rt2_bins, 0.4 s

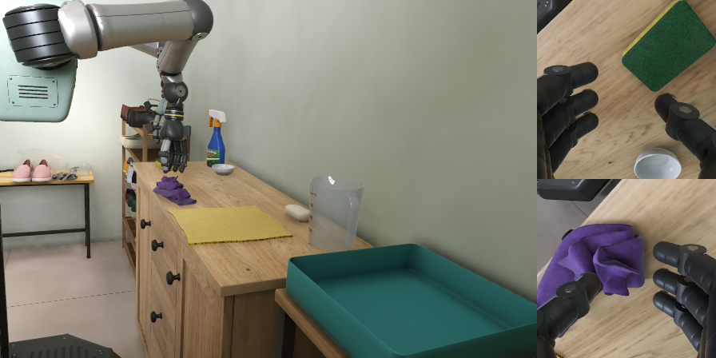R 402 96 67, -6 -10 -99, 62 77 -12, 41, tips 0 -30 145, 23 29 147, 0 29 147, -23 29 147. L 440 345 119, -3 -4 -100, 64 77 -5, 45, tips 0 32 145, 23 -30 146, 0 -30 147, -23 -30 147. Base. Camera 127 -1243 353, 41 89 -22, 91 -40 7

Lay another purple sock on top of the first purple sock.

0 128 121 94 128 129 134 172 128 128 128 128 127 128 128 127 128 128 127 128 128 128 128 128 128 128 164 128 128 128 128 128 128 128 128 128 128 128 128 128 128 128
